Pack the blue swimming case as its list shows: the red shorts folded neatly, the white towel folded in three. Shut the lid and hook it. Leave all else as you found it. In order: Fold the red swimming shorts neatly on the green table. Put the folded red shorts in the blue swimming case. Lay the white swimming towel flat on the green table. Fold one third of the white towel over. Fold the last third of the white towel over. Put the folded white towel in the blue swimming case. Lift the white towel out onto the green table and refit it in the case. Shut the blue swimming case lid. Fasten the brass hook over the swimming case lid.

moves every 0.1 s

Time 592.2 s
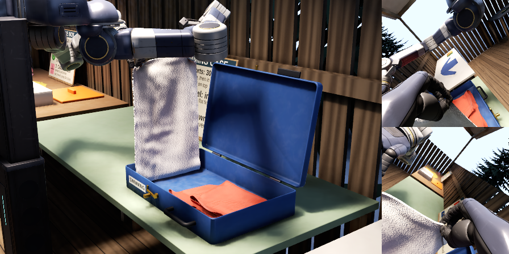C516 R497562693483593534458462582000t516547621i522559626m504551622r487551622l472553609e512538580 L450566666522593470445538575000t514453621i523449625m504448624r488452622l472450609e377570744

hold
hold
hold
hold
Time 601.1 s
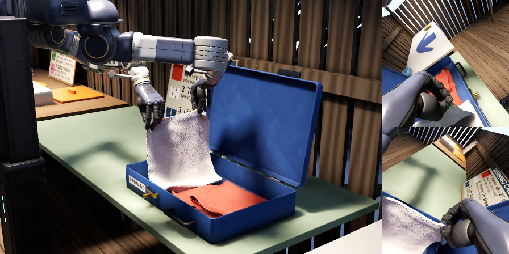C516 R507611679498600503454496589000t516547621i522559626m504551622r487551622l472552609e512547580 L462616649498600494441504580000t515453621i523449625m504448624r488452622l472450609e404573736

R490513512 L491514512501500501500
R490514512 L490514512
R490514512499500500500 L490514512501500500500
R490514512499500499500 L490515511
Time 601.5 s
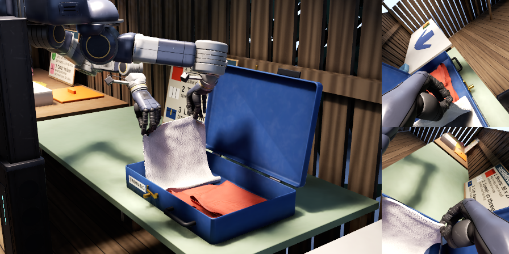C516 R503618685499600502454498589000t516547621i522559626m504551622r487551622l472552609e512550587 L459622654497600495441502580000t515453621i523449625m504448624r488452622l472450609e396575738

R490514512 L491515511501500501500
R491514511 L491514512
R491514510499500500500 L491513511
R491513510 L491513510501501500500
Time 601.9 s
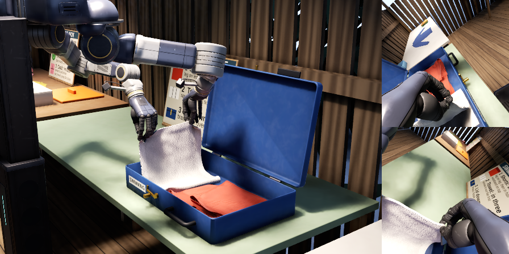C516 R499624690499600501454499589000t516547621i522559626m504551622r487551622l472552609e511553593 L455629659496600496440501580000t515453621i523449625m504448624r488452622l472450609e389577739

R492512510 L492513510
R492512509500500499500 L493513509
R493511509 L493512509
R493510508 L493510508e492497503
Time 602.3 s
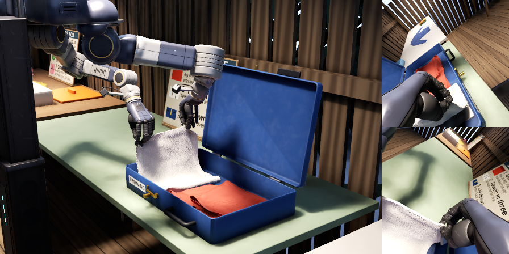C516 R496630694500600500454500589000t516547621i522559626m504551622r487551622l472552609e510555599 L452635664496600496441501581000t515453621i523449625m504448624r488452622l472450609e383577740

R493509507 L493509507501499501500
R494508506 L494508507
R495507505 L496507505500500500500
L497504502
